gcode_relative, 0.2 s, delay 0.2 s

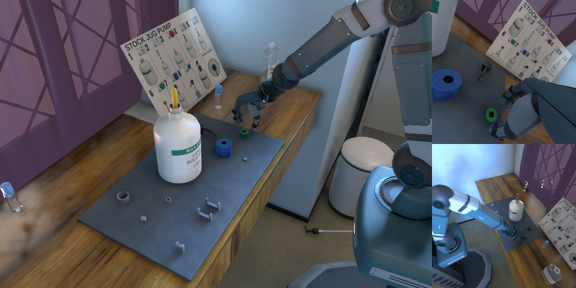R 519 -189 57, 0 0 -100, 91 -41 0, 44, tips 15 17 125, 24 76 126, 6 76 125. Base. Camera 251 712 721, 30 -72 -63, -92 -38 0

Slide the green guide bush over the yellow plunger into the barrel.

G91 G1 X1.4 Y2.9 Z-13.3 A0.0 B0.0 C0.4 S35.4
M100 (thumb) -0.4 2.5 -0.1
M100 (index) 0.0 -2.5 0.4
M100 (middle) 0.0 -2.1 -0.5
